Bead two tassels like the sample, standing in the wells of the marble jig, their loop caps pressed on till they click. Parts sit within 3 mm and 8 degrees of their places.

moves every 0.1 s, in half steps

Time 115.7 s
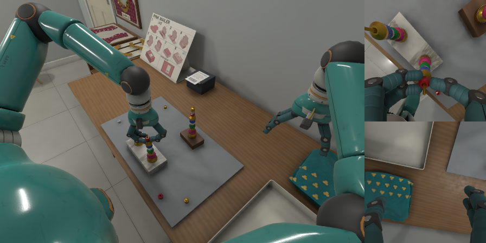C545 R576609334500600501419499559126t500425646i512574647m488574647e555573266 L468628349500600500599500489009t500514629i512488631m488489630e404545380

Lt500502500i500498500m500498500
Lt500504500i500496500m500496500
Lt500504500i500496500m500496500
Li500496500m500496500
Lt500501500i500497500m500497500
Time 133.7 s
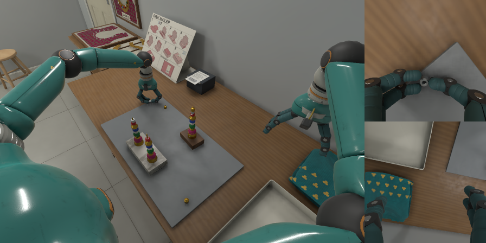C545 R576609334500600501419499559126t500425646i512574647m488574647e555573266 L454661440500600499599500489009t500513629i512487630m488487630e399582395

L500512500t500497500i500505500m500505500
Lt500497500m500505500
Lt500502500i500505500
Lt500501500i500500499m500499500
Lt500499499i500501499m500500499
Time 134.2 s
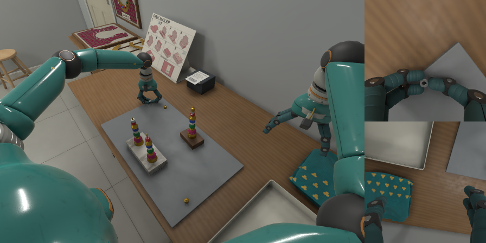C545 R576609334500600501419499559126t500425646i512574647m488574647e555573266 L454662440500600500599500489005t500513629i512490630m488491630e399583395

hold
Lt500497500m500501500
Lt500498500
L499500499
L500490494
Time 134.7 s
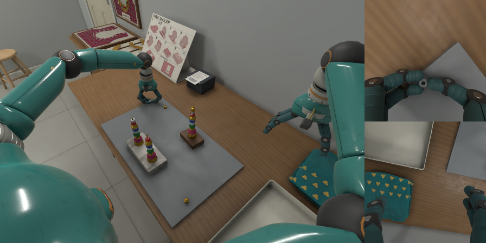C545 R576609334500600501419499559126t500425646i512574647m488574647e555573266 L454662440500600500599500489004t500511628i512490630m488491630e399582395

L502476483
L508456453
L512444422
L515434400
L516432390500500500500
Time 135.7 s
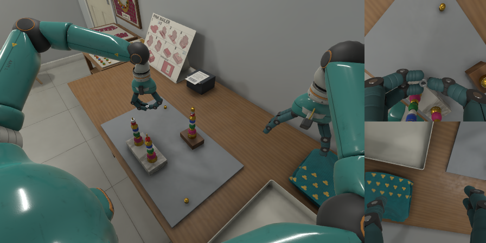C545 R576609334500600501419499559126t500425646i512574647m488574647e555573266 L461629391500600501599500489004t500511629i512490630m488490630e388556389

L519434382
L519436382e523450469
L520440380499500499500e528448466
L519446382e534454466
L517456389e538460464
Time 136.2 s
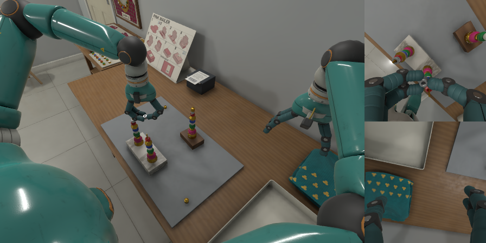C545 R576609334500600501419499559126t500425646i512574647m488574647e555572266 L466614359500600501599500489004t500511629i512490630m488490630e395543381

L513484417
L509504449
L505510477
hold
hold
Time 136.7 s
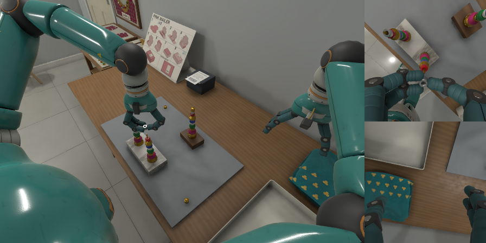C545 R576609334500600501419499559126t500425646i512574647m488574647e555573266 L468614349500600500599500489004t500511629i512490630m488490630e400540377

hold
L500510500
L499522499
L499526499
L500522500
L500522500
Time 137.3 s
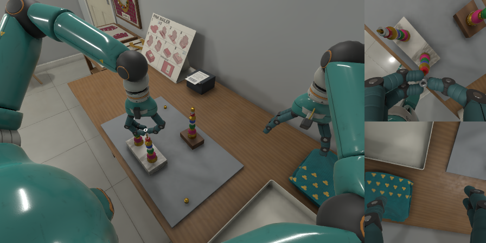C545 R576609334500600501419499559126t500425646i512574647m488574647e555573266 L468618349500600500599500489004t500511629i512490630m488490630e401542378

L501524499
L500524500
L500524500
Lt500499500m500501500
Lt500501500i500499500m500499500
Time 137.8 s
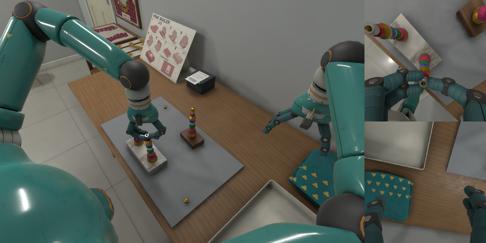C545 R576609334500600501419499559126t500425646i512574647m488574647e555573266 L468624349500600500599500489004t500511629i512490630m488490630e403544379

Lt500502500i500498500m500498500
Lt500504500i500496500m500496500
Lt500504500i500496500m500496500
Lm500496500
L500496500i500498500
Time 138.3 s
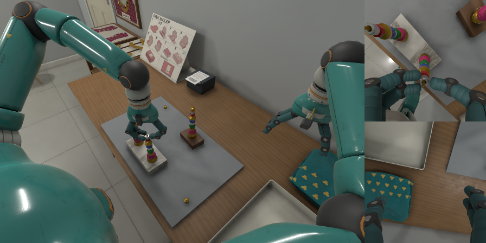C545 R576609334500600501419499559126t500425646i512574647m488574647e555573266 L468624349500600500599500489013t500516629i512486630m488486630e403544379

L500480500
L501462499t500501500i500498500m500498500e491482489
L507450493m500499500e495476485
L516454482
L539492457
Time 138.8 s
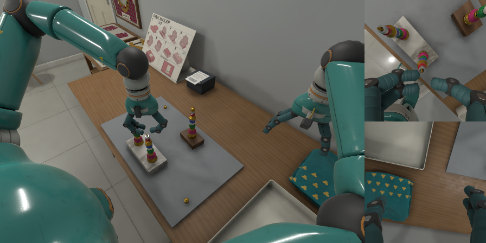C545 R576609334500600501419499559126t500425646i512574647m488574647e555573266 L469615348500600500599500489016t500517629i512484630m488484630e402540376

L559536432
L571562416
L574570413e608520447
L572574415
L570576417
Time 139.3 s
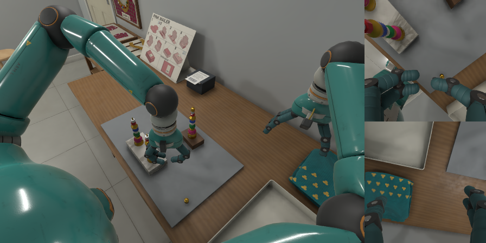C545 R576609334500600501419499559126t500425646i512574647m488574647e555573266 L485627329499600500599501489016t500517629i512483630m488484630e429544364

L565582426
L556586435
L536572457
L517550478
L505524494
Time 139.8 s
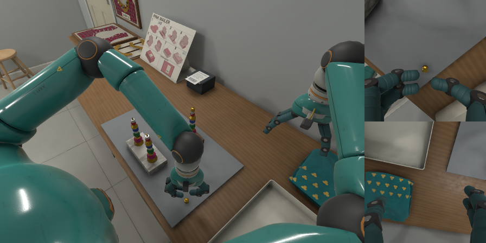C545 R576609334500600501419499559126t500425646i512574647m488574647e555573266 L499648312499600500599501489016t500517629i512483630m488484630e447557353

L500508500
hold
hold
L500514500
L500530500
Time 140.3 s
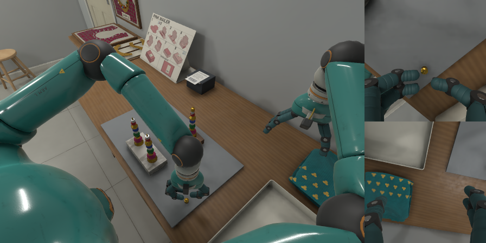C545 R576609334500600501419499559126t500425646i512574647m488574647e555573266 L500651312500600500599500489016t500517629i512483630m488484630e447558353

L500548500
L499554501t500496500i500504500m500504500e515524492
L499546501t500495500i500505500m500505500
L499528499m500505500
L500512500t500497500i500505500m500505500
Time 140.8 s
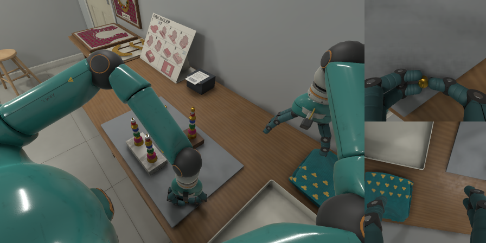C545 R576609334500600501419499559126t500425646i512574647m488574647e555573266 L499661312500600500599500490008t500513629i512488630m488488630e450563352

Lt500502500i500505500m500505500
Lt500502500i500499500m500499500
Lt500499499i500500499m500500499
Lt500497499
Lm500501500
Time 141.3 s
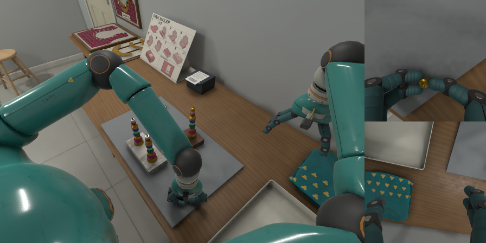C545 R576609334500600501419499559126t500425646i512574647m488574647e555573266 L499662312500600500599500490007t500513628i512489629m488489629e451563352

hold
Li500501500
L500500500
L500490500
L497474503
L485446516i500502500m500502500
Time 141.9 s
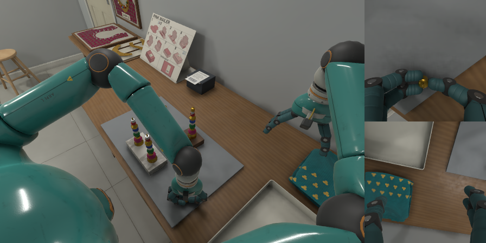C545 R576609334500600501419499559126t500425646i512574647m488574647e555573266 L499659312500600500599500490006t500512628i512489630m488489630e450562352

L472424534
L460410550
L448408560
L441410568m500502499
L441412571t500498500
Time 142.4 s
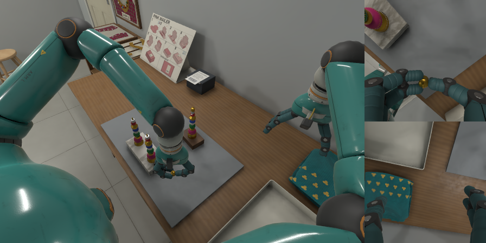C545 R576609334500600501419499559126t500425646i512574647m488574647e555573266 L488637326501600500599499489006t500512628i512489630m488490630e432547365

L438416574e404458543
L438418574e401464537
L440424572e402474533
L442434566e411484527
L456456552
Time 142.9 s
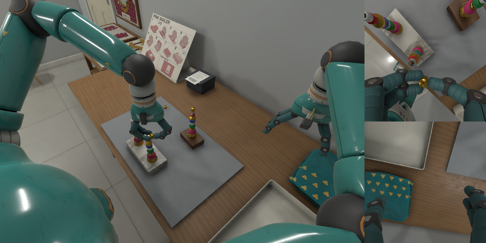C545 R576609334500600501419499559126t500425646i512574647m488574647e555573266 L471616345501600500599499489006t500512629i512489630m488490630e405539375

L472480534
L488494516
hold
L500500500
hold
L500502500
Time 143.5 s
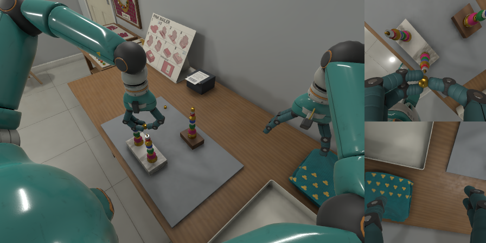C545 R576609334500600501419499559126t500425646i512574647m488574647e555573266 L467613349500600500599500489006t500512629i512489630m488490630e400539376

L501514499503500500500
L501526499506500497500
L501528499506500497500
L501526499
L501524499
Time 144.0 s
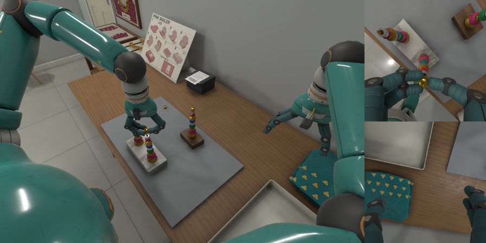C545 R576609334500600501419499559126t500425646i512574647m488574647e555573266 L468618349502600503599499489006t500512629i512489630m488490630e401540377

L500520500
Lt500499500i500501500m500501500
L500500500t500501500i500499500m500499500
Lt500502500i500498500m500498500
Lt500504500i500496500m500496500
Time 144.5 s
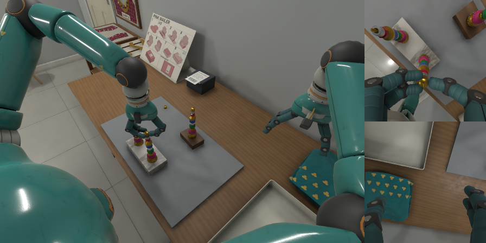C545 R576609334500600501419499559126t500425646i512574647m488574647e555573266 L468621349502600503599499489008t500513629i512488631m488489631e402541377

Lt500504500i500496500m500496500
Lm500496500
hold
L499508501t500506500i500493500m500492500
L497520503494500503500t500509501i500491500m500490500
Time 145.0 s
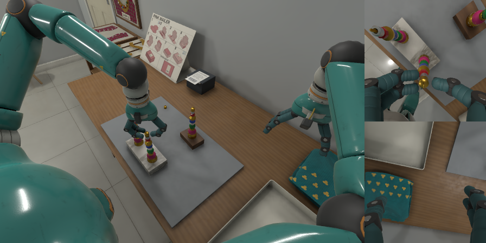C545 R576609334500600501419499559126t500425646i512574647m488574647e555573266 L468622349501600503599499489021t500520629i512481631m488481631e402541377

L496542502t500508500i500492500
L499566501496500502500e517522511
L499572499
L499560499
L500542500
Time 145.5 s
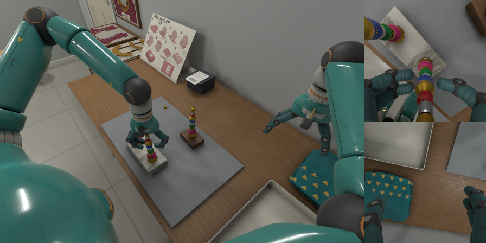C545 R576609334500600501419499559126t500425646i512574647m488574647e555573266 L467637349500600500599500489034t500526629i512475631m488475631e406547380

L500530500
L500522500
L497524500
L496528502
L496526502
hold
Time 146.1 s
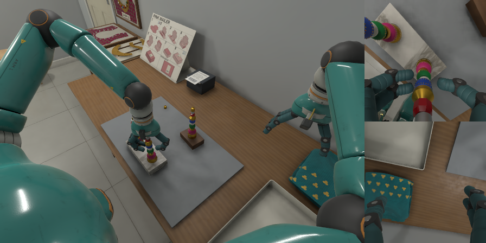C545 R576609334500600501419499559126t500425646i512574647m488574647e555573266 L468639349501600500599499489034t500526629i512475631m488475631e408549381

hold
L494508503
L494484503
L499440501e477470490
L501396501e467454480
L501380499
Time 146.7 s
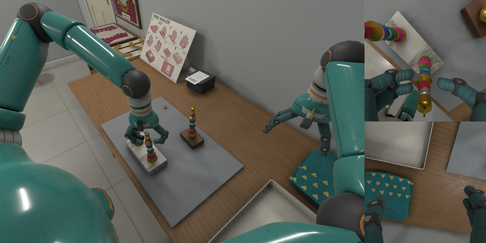C545 R576609334500600501419499559126t500425646i512574647m488574647e555573266 L467631350500600500599500489034t500526629i512475631m488475631e403544379

L500388500t500494500i500504500m500504500
L501422511i500505500m500505500e479488497
L503464530t500495500i500505500m500505500
L506508562t500497500i500505500m500505500
L507538590i500504500m500505500
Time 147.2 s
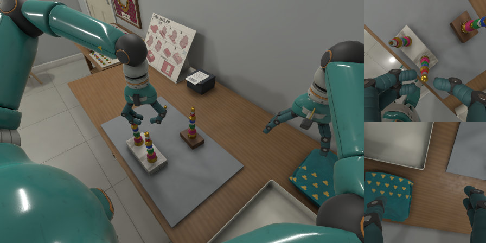C545 R576609334500600501419499559126t500425646i512574647m488574647e555573266 L468610354500600500599500489024t500521629i512480631m488479631e398542379

L506556609t500498500
L508560616t500502500i500501500m500501500e496544529
L511562616t500499499i500502499m500502499e503542524
L511562616t500498500i500501500m500501500
L508562616t500498500
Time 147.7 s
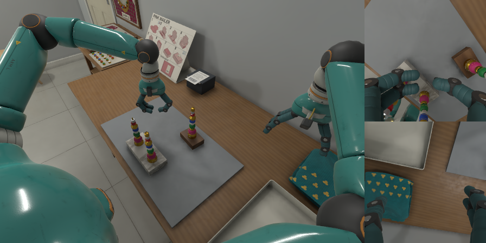C545 R576609334500600501419499559126t500425646i512574647m488574647e555573266 L471627386500600499599500489018t500519629i512484630m488484630e397554387

L508560616t500498500
L510560614t500499500
L511562613m500499500
L511560610
L509554603
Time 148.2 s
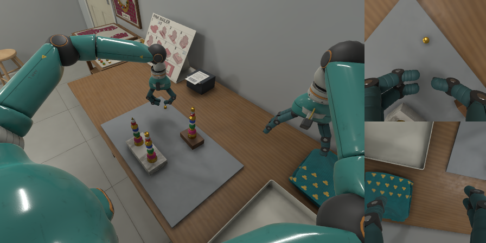C545 R576609334500600501419499559126t500425646i512574647m488574647e555573266 L473643417500600499599500489017t500517629i512484631m488484631e405570391

L508540578503500500500
L505526548
L504510522
hold
hold
